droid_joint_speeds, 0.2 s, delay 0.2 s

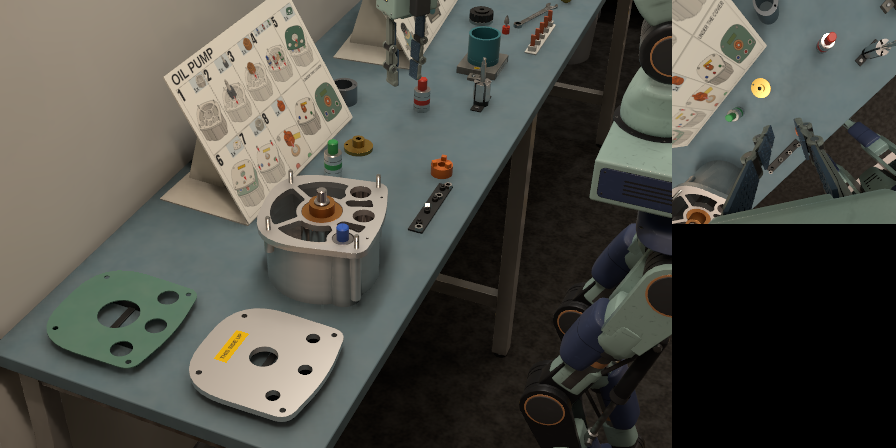R joints -9 22 -12 106 6 52 28, 495 -3 193, 1 1 -100, -56 -83 -1, 38. Torso joints 387. Base. Camera -124 1621 1101, 34 -73 -59, -91 -42 -1

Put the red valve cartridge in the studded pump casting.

[0.51, 0.23, 0.00, -0.31, 0.08, 0.11, -0.76, 0.73, 0.000, 0.000, 0.000, 0.00]
